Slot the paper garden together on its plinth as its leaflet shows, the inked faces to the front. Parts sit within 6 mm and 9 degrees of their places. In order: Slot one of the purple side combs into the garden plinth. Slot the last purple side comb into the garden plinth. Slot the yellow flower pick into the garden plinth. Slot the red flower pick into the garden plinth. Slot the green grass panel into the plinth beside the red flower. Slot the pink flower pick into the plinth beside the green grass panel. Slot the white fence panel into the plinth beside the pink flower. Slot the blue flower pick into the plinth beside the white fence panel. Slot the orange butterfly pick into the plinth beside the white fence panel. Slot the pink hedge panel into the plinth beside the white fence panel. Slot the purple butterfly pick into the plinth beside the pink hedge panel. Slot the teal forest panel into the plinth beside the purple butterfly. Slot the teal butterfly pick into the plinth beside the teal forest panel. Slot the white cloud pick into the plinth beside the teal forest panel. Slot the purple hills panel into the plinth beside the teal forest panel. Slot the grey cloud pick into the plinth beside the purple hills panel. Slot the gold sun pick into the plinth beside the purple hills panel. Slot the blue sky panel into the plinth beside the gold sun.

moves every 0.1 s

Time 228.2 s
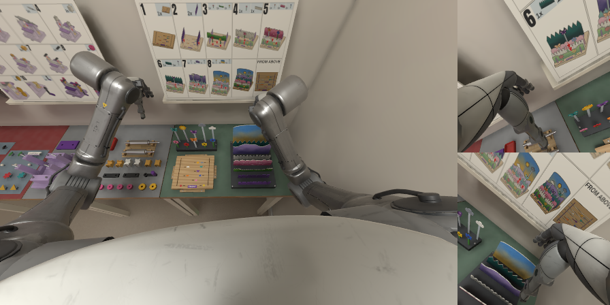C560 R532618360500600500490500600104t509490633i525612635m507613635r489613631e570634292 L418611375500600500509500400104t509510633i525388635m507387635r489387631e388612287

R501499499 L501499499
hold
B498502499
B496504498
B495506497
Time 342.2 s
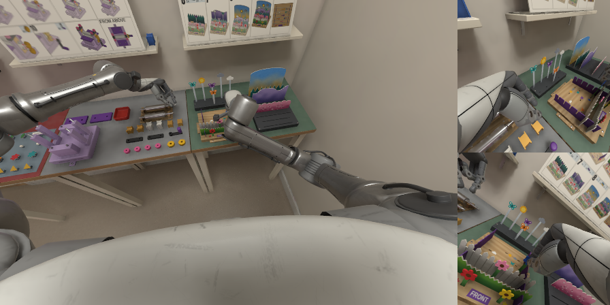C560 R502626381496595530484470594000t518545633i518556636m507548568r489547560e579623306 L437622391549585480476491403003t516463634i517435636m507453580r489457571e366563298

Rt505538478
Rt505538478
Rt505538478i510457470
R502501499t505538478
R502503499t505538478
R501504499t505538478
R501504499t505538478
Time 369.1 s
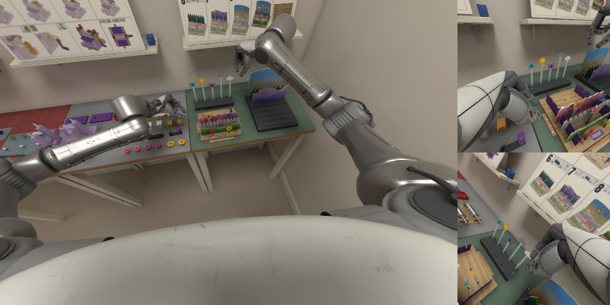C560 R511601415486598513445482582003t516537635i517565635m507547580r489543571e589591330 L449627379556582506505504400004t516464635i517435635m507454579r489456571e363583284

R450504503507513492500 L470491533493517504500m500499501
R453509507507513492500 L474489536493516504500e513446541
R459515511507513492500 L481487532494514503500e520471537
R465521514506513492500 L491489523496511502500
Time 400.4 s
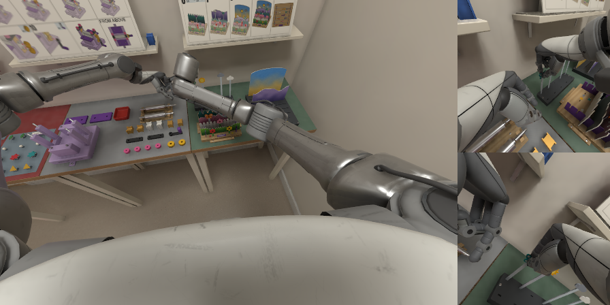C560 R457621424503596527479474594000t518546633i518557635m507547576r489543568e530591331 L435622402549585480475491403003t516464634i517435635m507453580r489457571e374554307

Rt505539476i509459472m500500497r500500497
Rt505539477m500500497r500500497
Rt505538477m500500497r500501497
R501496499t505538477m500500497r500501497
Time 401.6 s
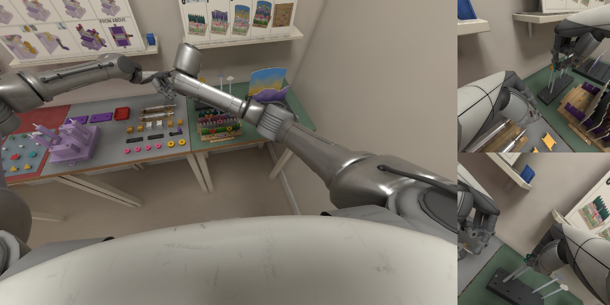C560 R464609413503596528480473594000t518546633i518557635m507548567r489547560e539593332 L436622402550584480475491403003t516464634i517435635m507453580r489457571e374554307

R544498478498501499500t505538477e540514500 L502499499
R548502482497501499500t505538477e542512498
R550504483t505538477e541514494
R548503483498501499500t505538477e538514491
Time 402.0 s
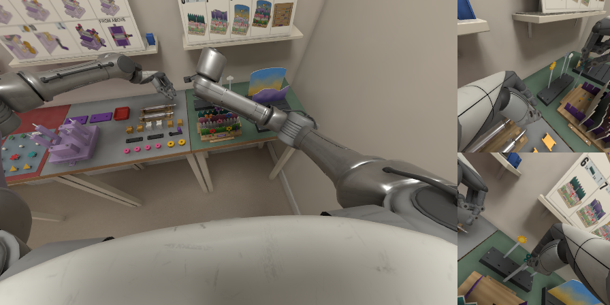C560 R484610405504597526480475595000t518546633i518557635m507548567r489547560e557600330 L435622402549585480475491403003t516464634i517435635m507453580r489457571e374554307

R545503483498502499500t505538477e535512491
R538502486t505538477
R528502490498501499500t505538477
R517501494t505538477
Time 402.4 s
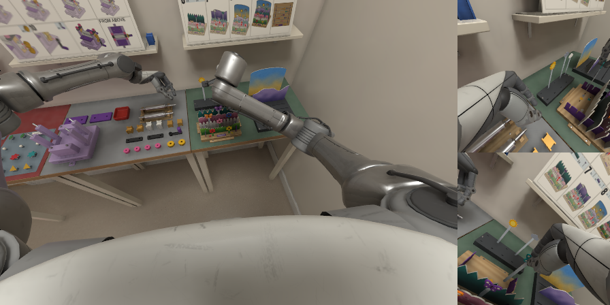C560 R497611400505597524482477596000t518546633i518557635m507548567r489547560e570605326 L435622402549585480475491403003t516464634i517435635m507453580r489457571e373554308

R507500497t505538477
Rt505538477i510458471
Rt505538477
Rt505538477
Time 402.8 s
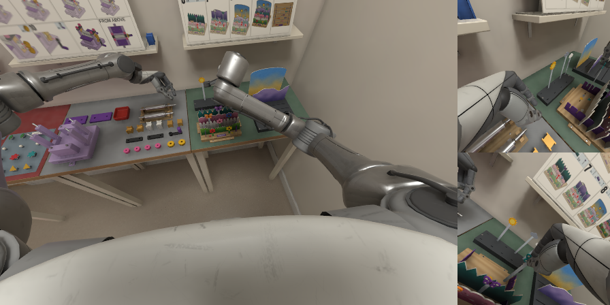C560 R498611399505597523482478596000t518546633i518557635m507548567r489547560e572605326 L435622402549585480475491403003t516464634i517435635m507453580r489457571e374554308

Rt505538477i510458471
Rt505538477
R503502494501500500500t505538477
R506506484503500501500t505538478
R507511480503500501500t505538478
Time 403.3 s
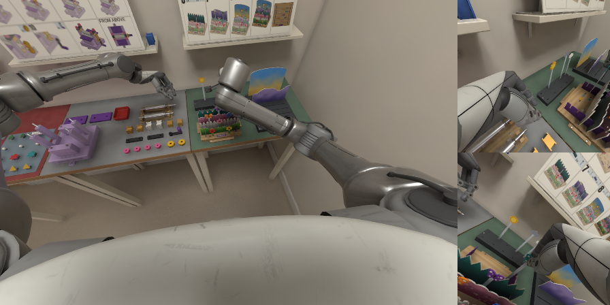C560 R499613395505596526482475595000t518546633i518557635m507548567r489547560e573607324 L435622402550584480475491403003t516464634i517435635m507453580r489457571e374554307

R505514484502500501500t505538478
R503512491t505538478
Rt505538478
R500501499t505538478
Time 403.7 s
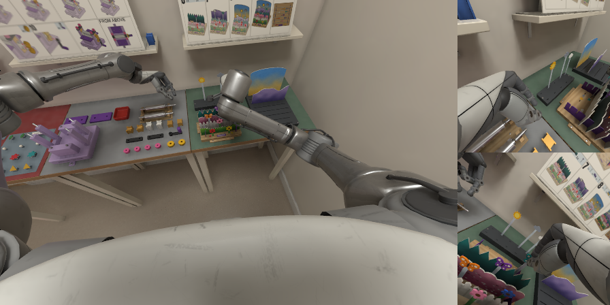C560 R500617392504596527482474595000t518546633i518557635m507548567r489547560e576611320 L435622402549585480475491403003t516464634i517435635m507453580r489457571e374554308

Rt505538478
Rt505538478
Rt505538478
R501499499501500500500t505538478
Rt505538478
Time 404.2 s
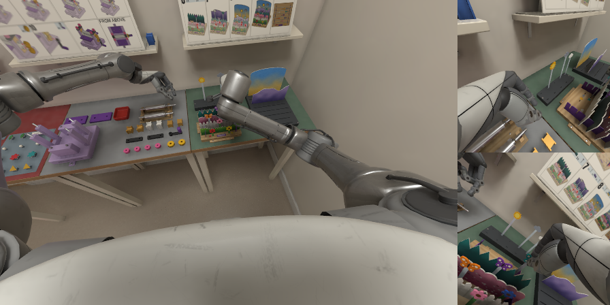C560 R500617392504596528482473595000t518546633i518557635m507548567r489547560e575611320 L435622402549585480475491403003t516464634i517435635m507453580r489457571e373554308

Rt505538478
Rt505538478
Rt504538478
Rt504538478
R502500499t504538478
R502502499t504538478
R501504499t504538478
R501505499t504538478i510457471
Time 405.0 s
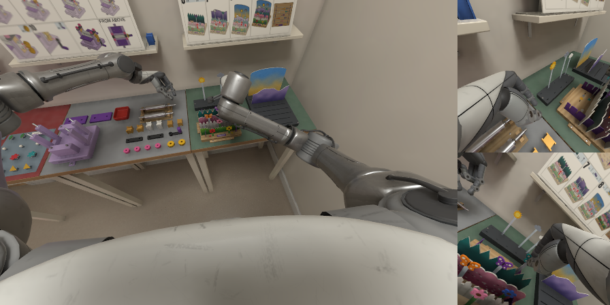C560 R500618392504596528482473595000t518546633i518557635m507548567r489547560e576612319 L435622402549585480475491403003t516464634i517435635m507453580r489457571e373554308

R501503499t504538478
Rt504538478
Rt504538478
Rt504537478i510457470
Rt504537478
R501502499t504537478
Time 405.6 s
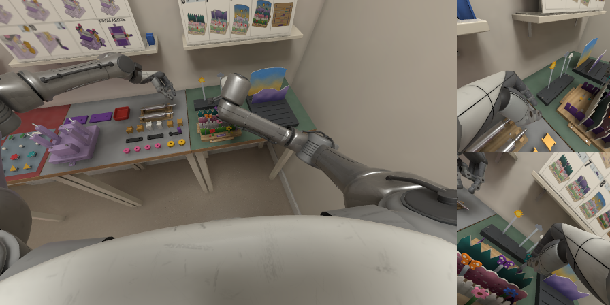C560 R500619393504596528482473595000t518546633i518557635m507548567r489547560e576612319 L435622402549585480475491403003t516464634i517435635m507453580r489457571e374554308

R501506499t504538478
R501505499t504538478
Rt504537478
Rt504537478
Rt504537478
Rt503531484i508464478
Rt501512495i503485494
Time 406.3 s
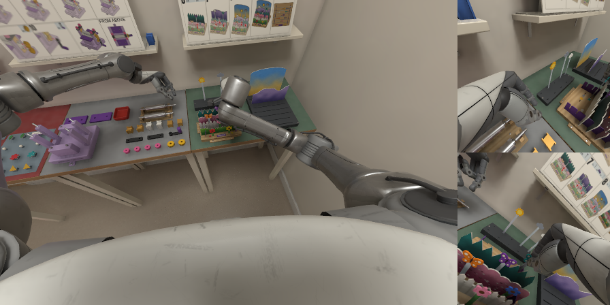C560 R500621393504596528482473595000t518546633i518557635m507548567r489547560e576613318 L435622402549585480475491403003t516464634i517435635m507453580r489457571e374554308

Rt500499500i500501500
hold
Ri499501500
Rt500500499
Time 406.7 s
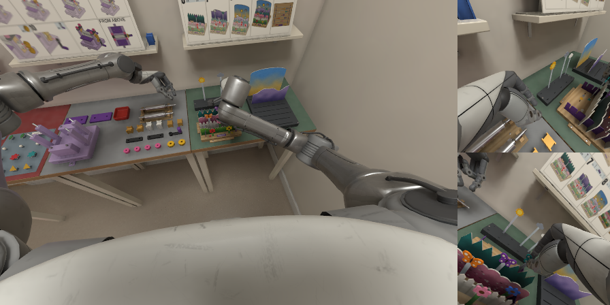C560 R500621393504596528482473595000t517543633i518559636m507548567r489547560e576613318 L435622402549585480475491403003t516464634i517435635m507453580r489457571e374554308

Rt500498499i500502499
Rt499494500i499505499m500500502r500499503
Rt499493501i499507499m500499507r500498506
Rt499495501i499504500m500499505r500497507
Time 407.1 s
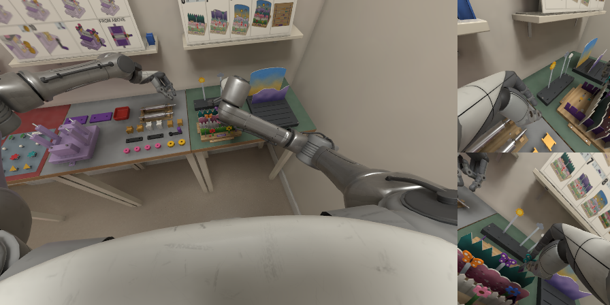C560 R500621393504596528482473595001t517538633i517564635m507548570r489545563e576613318 L435622402549585480475491403003t516464634i517435635m507453580r489457571e374554308

R501498499m499499508r500498507
R501492499t500500501i500500501e500494505
R501483499m500500506r500500503e499490508
R505473499500500501500m500500502e500489510
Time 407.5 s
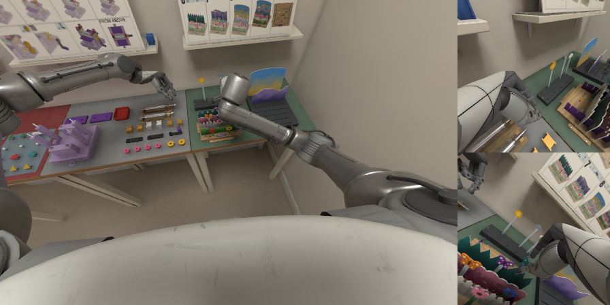C560 R500618393504596528482473595004t516536634i517566636m507547578r489543570e576611319 L435622402549585480475491403003t516464634i517435635m507453580r489457571e374554308

R509469501m500500502e502487511
R509473515499499502500
R508483531499499503500
R506491542499499503500
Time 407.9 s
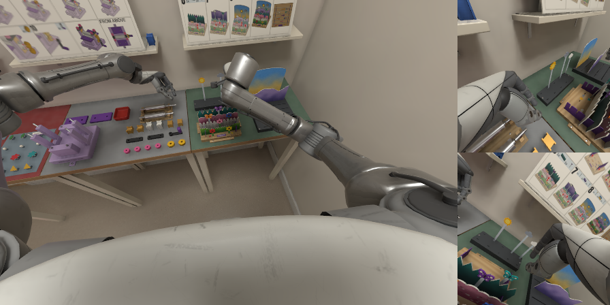C560 R503608399501596527482474595003t516537635i517565636m507547580r489544571e577606324 L435622402549585480475491403003t516464634i517435635m507453580r489457571e373554308

R505495546500499503500
R504496548500499503500
R504498548500499503500e491480515
R502504543501499503500e490484512
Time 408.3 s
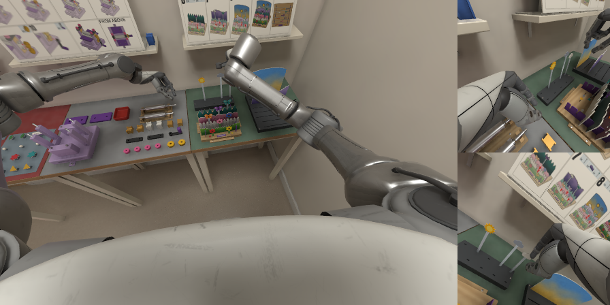C560 R504606420497597525481475595003t516537635i517565636m507547580r489544571e574598330 L435622402549585480475491403003t516464634i517435635m507453580r489457571e374554307

R502512537
R501516525501500502500
R500515513
R500510504
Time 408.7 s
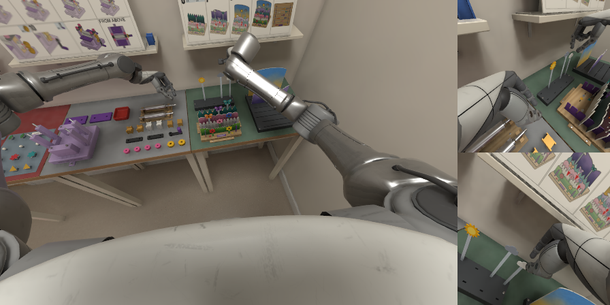C560 R505612432495597525482475595003t516537635i517565636m507547580r489544571e570595332 L435622402549585480475491403003t516464634i517435635m507453580r489457571e373554307

hold
hold
hold
hold
hold
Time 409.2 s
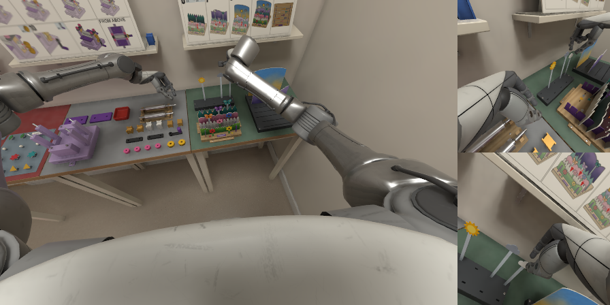C560 R504613432495597525482474595003t516537635i517565636m507547580r489544571e570596332 L435622402549585480475491403003t516464634i517435635m507453580r489457571e373554307

hold
R500499499
hold
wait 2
R501505500
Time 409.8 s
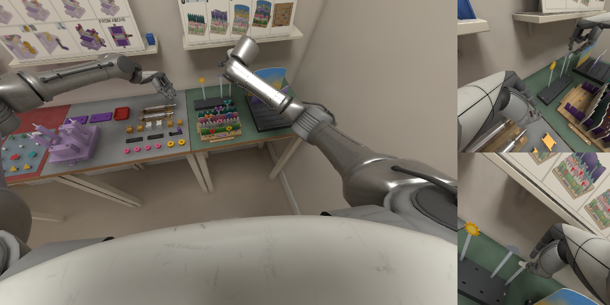C560 R504613432495597525482474595003t516537635i517565636m507547580r489544571e570596332 L435622402549585480475491403003t516464634i517435635m507453580r489457571e373554307

R500510500
R500512500
R501511499
R501507498
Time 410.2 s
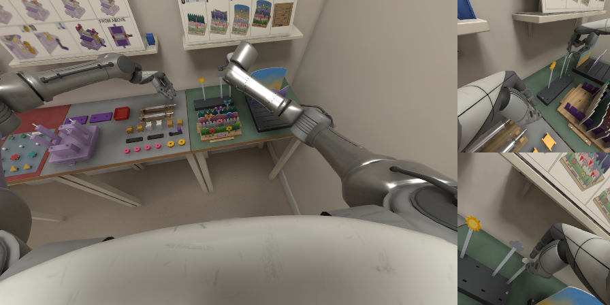C560 R504618433495597525482474595003t516537635i517565636m507547580r489544571e569598331 L435622402549585480475491403003t516464634i517435635m507453580r489457571e373554307

hold
hold
R501499499t501502500i500498500
Rt501505500i500495500
Rt501505500i500495500
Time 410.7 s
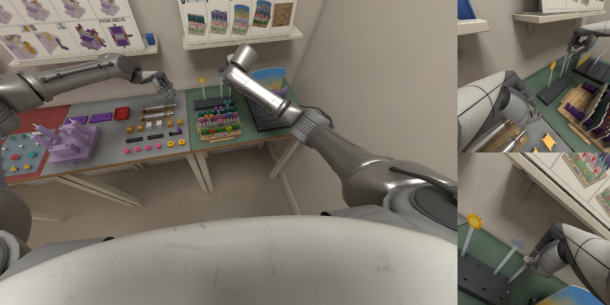C560 R504619433495597525482474595000t517539635i517563636m507547580r489544571e569598331 L435622402549585480475491403003t516464634i517435635m507453580r489457571e373554307

Rt501505500i501494500
Rt501505500i501494500
Rt500501499i500497499
Rt502517493i503482492m500500498r500500499
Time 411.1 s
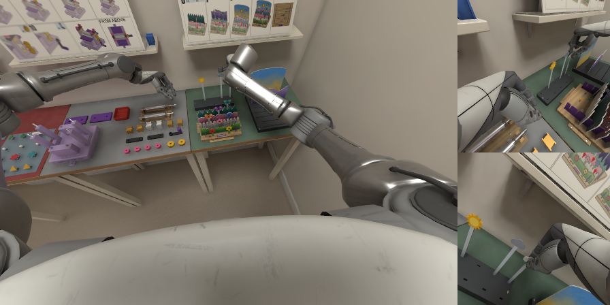C560 R504619433495597525482474595000t517543635i518559637m507547580r489544571e569598331 L435622402549585480475491403003t516464634i517435635m507453580r489457571e373554307

Rt504533483i507467481m500500496r500500497
Rt506544474i509461472
Rt506542475m500500497r500500497
Rt506541475m500500497r500500497
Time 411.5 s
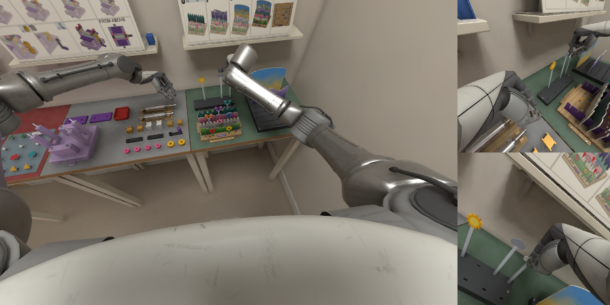C560 R504619433495597525482474595000t518546633i518557635m507547576r489544568e569598331 L435622402549585480475491403003t516464634i517435635m507453580r489457571e373554307

Rt505540476i509460473m500500497r500500497
Rt505539477m500500497r500500497
R501495499t505539477m500500497r500501497
R501491499t505539477m500500497r500501497
